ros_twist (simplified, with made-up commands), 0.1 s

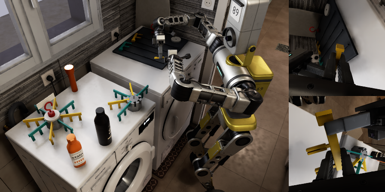R 375 -275 1085, 0 67 -74, 0 74 67, 17. L 319 -268 1083, 0 -87 -48, 0 48 -87, 7. Base. Camera 544 935 1915, -4 -72 -69, -100 6 0

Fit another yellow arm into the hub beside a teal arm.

right_twist: {linear: {x: 0.000, y: 0.000, z: -0.005}, angular: {x: 0.00, y: 0.00, z: 0.00}}
right_gripper: {position: 0.034}
left_twist: {linear: {x: 0.000, y: 0.000, z: 0.000}, angular: {x: 0.00, y: 0.00, z: 0.00}}
left_gripper: {position: 0.000}
cmd_vel: {linear: {x: 0.000, y: 0.000}, angular: {z: 0.00}}
